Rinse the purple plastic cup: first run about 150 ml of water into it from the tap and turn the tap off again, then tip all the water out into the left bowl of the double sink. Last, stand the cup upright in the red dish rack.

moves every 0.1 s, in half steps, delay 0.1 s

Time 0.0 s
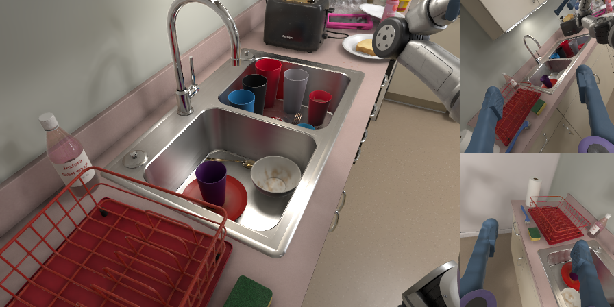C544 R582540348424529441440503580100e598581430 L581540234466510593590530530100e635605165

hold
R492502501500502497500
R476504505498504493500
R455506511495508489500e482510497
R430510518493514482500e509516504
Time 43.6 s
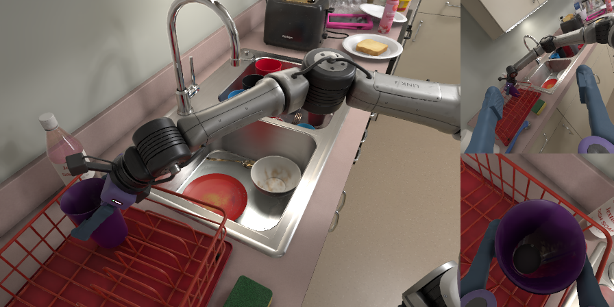C544 R429613332425566496495500600087e539575375 L581540234466510593590530530100e635605165

hold
hold
hold
hold
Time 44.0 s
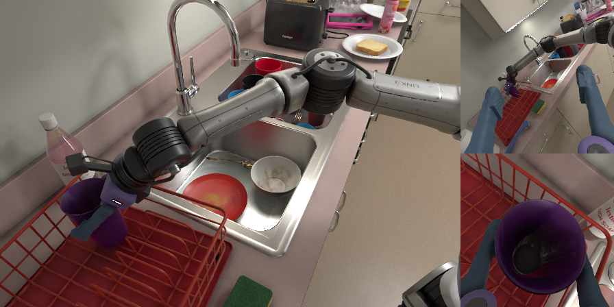C544 R429613332425566496495500600087e539575375 L581540234466510593590530530100e635605165

hold
hold
hold
hold
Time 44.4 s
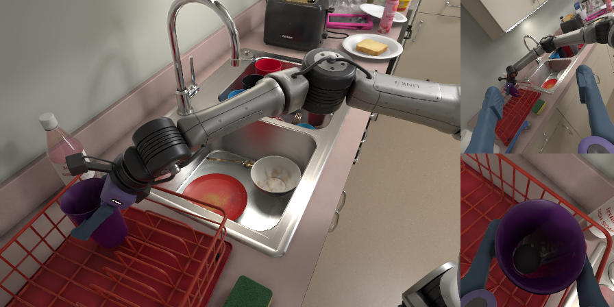C544 R429613332425566496495500600087e539575375 L581540234466510593590530530100e635605165

hold
hold
hold
hold
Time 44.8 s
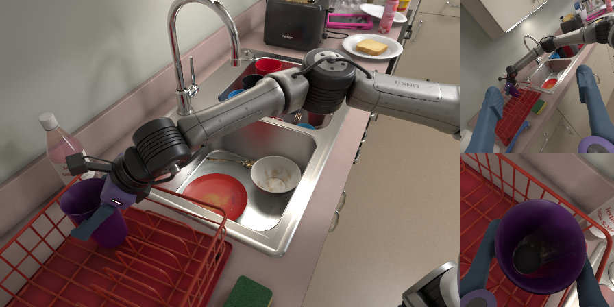C544 R429613332425566496495500600087e539575375 L581540234466510593590530530100e635605165

hold
hold
hold
hold
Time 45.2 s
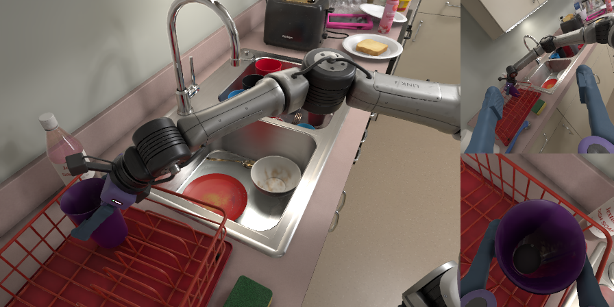C544 R429613332425566496495500600087e539575375 L581540234466510593590530530100e635605165

hold
hold
R500500500500500500513
hold
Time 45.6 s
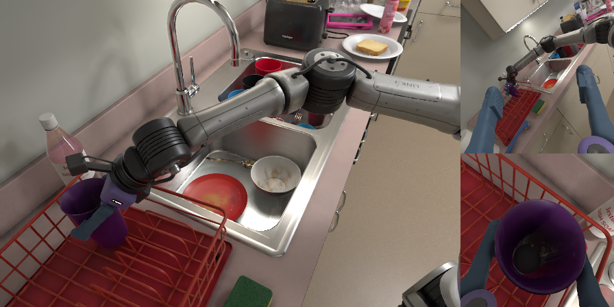C544 R429613332425566496495500600087e539575375 L581540234466510593590530530100e635605165

hold
hold
hold
hold
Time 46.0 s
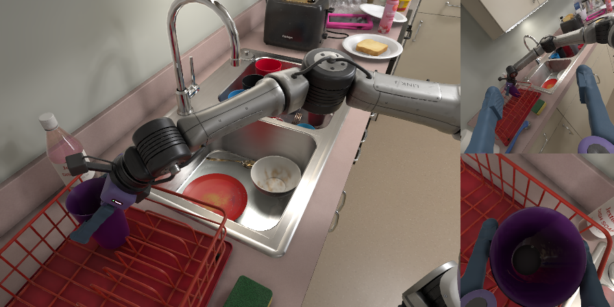C544 R429613332425566496495500600100e539575375 L581540234466510593590530530100e635605165

R502500501
R509492501
R519482501
R533468502
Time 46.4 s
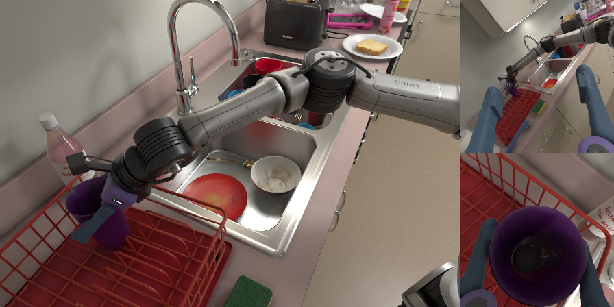C544 R430613332425566496495500600100e540575376 L581540234466510593590530530100e635605165

R543456502
R549450504
R550448502
R553444502
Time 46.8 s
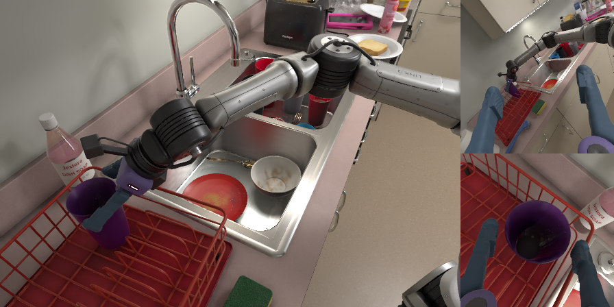C544 R439604332425566496495500600100e543571384 L581540234466510593590530530100e635605165

R553440502
R553438502e522476528
R552442503
R540454502
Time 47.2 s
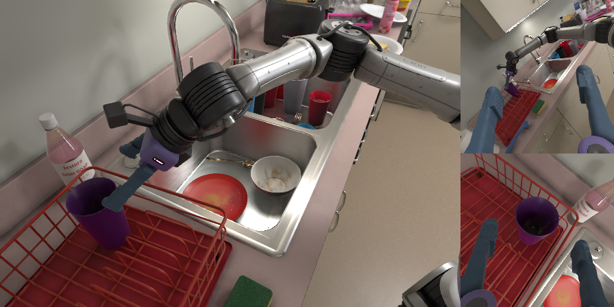C544 R451591333425566496495500600100e548567391 L581540234466510593590530530100e635605165

R524470500
R512486501
hold
hold
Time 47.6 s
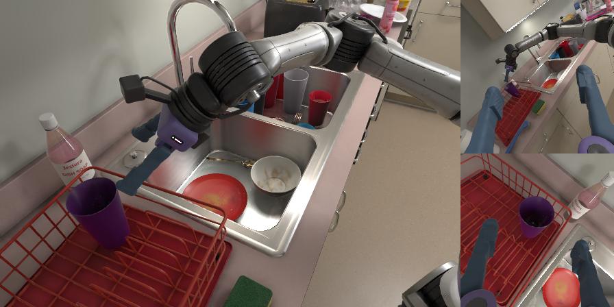C544 R457583333425566496495500600100e550565394 L581540234466510593590530530100e635605165

hold
hold
hold
hold
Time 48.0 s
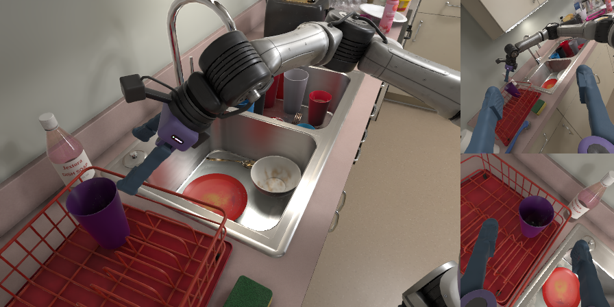C544 R457583333425566496495500600100e550565394 L581540234466510593590530530100e635605165

hold
hold
hold
hold
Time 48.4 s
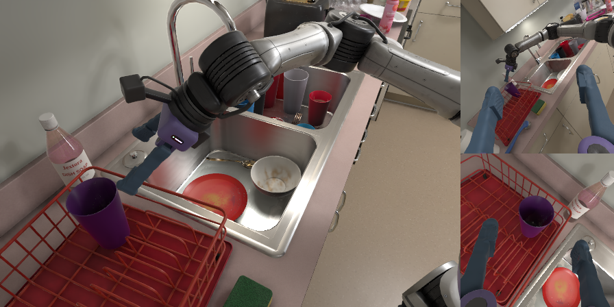C544 R457583333425566496495500600100e550565394 L581540234466510593590530530100e635605165

hold
hold
hold
hold
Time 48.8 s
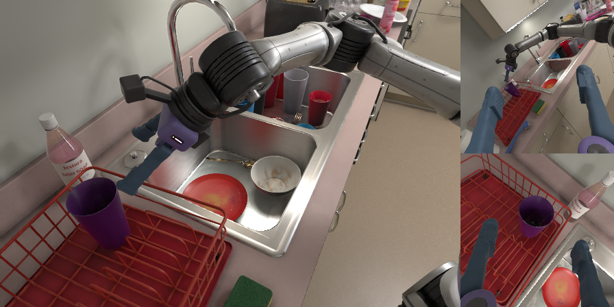C544 R457583333425566496495500600100e550565394 L581540234466510593590530530100e635605165

hold
hold
hold
hold
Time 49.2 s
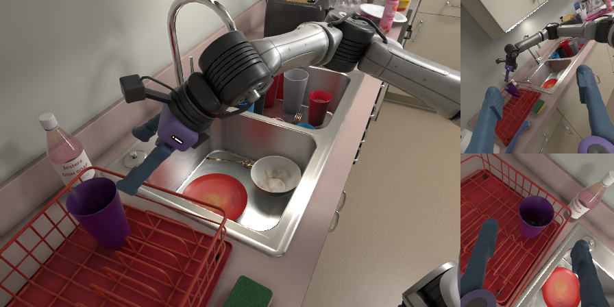C544 R457583333425566496495500600100e550565394 L581540234466510593590530530100e635605165

hold
hold
hold
hold
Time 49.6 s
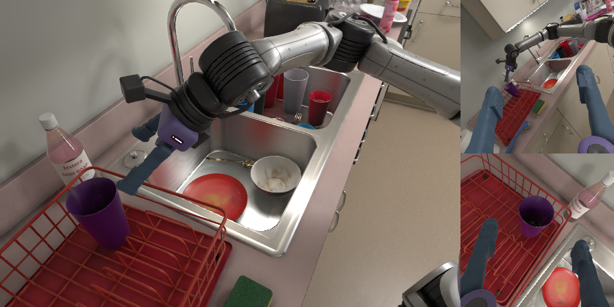C544 R457583333425566496495500600100e550565394 L581540234466510593590530530100e635605165

hold
hold
hold
hold
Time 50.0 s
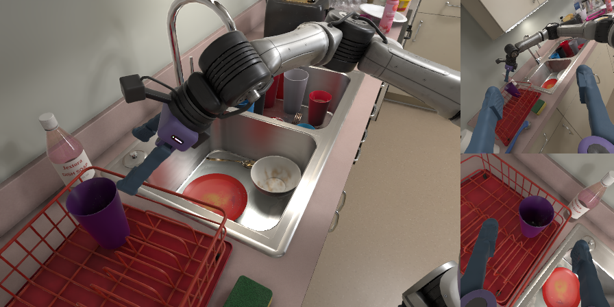C544 R457583333425566496495500600100e550565394 L581540234466510593590530530100e635605165

hold
hold
hold
hold
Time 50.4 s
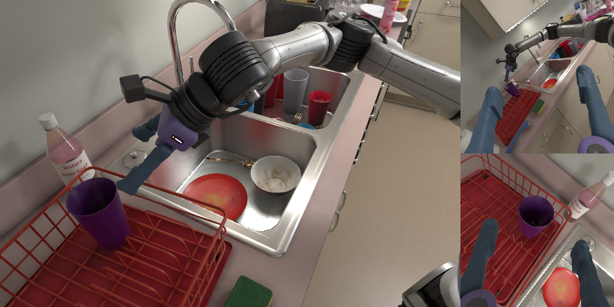C544 R457583333425566496495500600100e550565394 L581540234466510593590530530100e635605165

hold
hold
hold
hold
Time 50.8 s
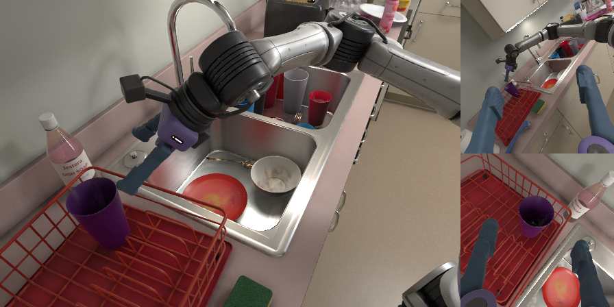C544 R457583333425566496495500600100e550565394 L581540234466510593590530530100e635605165

hold
hold
hold
hold
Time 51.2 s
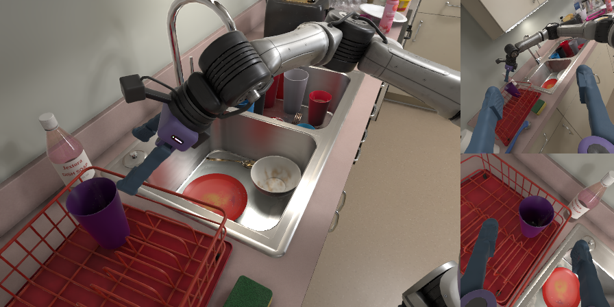C544 R457583333425566496495500600100e550565394 L581540234466510593590530530100e635605165

hold
hold
hold
hold
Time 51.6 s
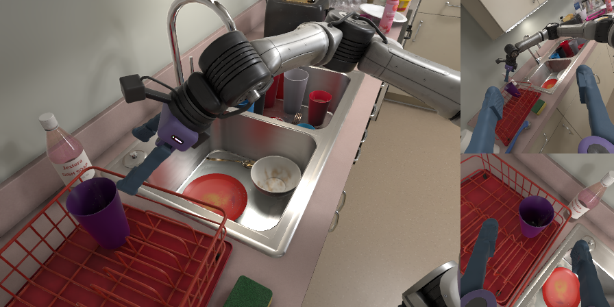C544 R457583333425566496495500600100e550565394 L581540234466510593590530530100e635605165

hold
hold
hold
hold
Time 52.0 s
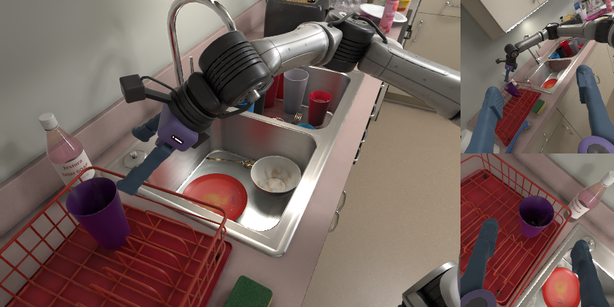C544 R457583333425566496495500600100e550565394 L581540234466510593590530530100e635605165

done
